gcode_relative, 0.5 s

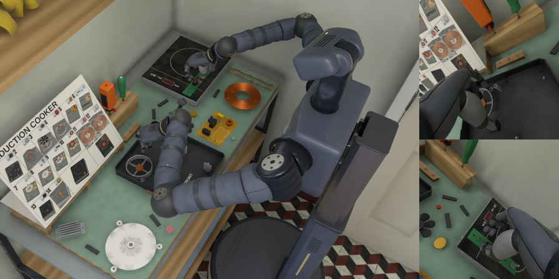R 567 -233 962, 0 0 -100, 99 13 0, 24, tips 15 27 125, 23 67 125, 7 67 126, -10 40 66, -22 39 59. L 555 100 906, -1 1 -100, -96 -28 0, 36, tips 16 -11 116, 15 -81 114, 6 -43 74, -10 -40 66, -21 -39 59. Base. Camera -16 934 2253, 24 -57 -79, -87 -48 8

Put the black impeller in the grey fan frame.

T1 G91 G1 X0.0 Y0.0 Z0.0 A0.0 B0.0 C0.0 S24.0
T2 G91 G1 X-12.2 Y-95.4 Z-7.8 A-0.2 B0.1 C-18.6 S26.6
T2 M100 (thumb) -0.1 -2.8 -1.1
T2 M100 (index) -0.4 0.5 -0.1
T2 M100 (middle) 0.2 0.4 0.7
T2 M100 (ring) 0.0 0.0 0.7
T2 M100 (little) 0.4 0.9 0.4
